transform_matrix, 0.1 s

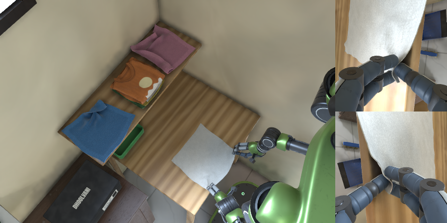R 299 -137 833, 71 33 -62, 66 1 75, 0, tips 0 -11 146, 12 1 147, -12 1 147. L 299 89 830, 72 -32 -62, -66 0 -75, 0, tips 0 13 146, 12 0 147, -12 0 146. Base. Camera 187 497 2493, 29 -34 -90, -81 -58 -4
right matrix: -0.252 0.660 0.708 0.299 0.944 0.006 0.330 -0.137 0.213 0.751 -0.625 0.833; gripper: 0.000; thumb: 0.000 -0.011 0.146; index: 0.012 0.001 0.147; middle: -0.012 0.001 0.147
left matrix: -0.238 -0.657 0.715 0.299 -0.947 -0.005 -0.320 0.089 0.214 -0.754 -0.621 0.830; gripper: 0.000; thumb: 0.000 0.013 0.146; index: 0.012 0.000 0.147; middle: -0.012 0.000 0.146
base: 0.000 0.000 0.000

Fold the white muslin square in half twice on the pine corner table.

right matrix: -0.247 0.674 0.696 0.308 0.943 0.004 0.332 -0.138 0.221 0.738 -0.637 0.841; thumb: 0.000 -0.001 0.142; index: 0.012 -0.007 0.143; middle: -0.012 -0.007 0.143
left matrix: -0.234 -0.672 0.703 0.310 -0.948 -0.002 -0.318 0.088 0.215 -0.741 -0.636 0.839; thumb: 0.000 0.004 0.143; index: 0.012 0.006 0.144; middle: -0.012 0.006 0.143
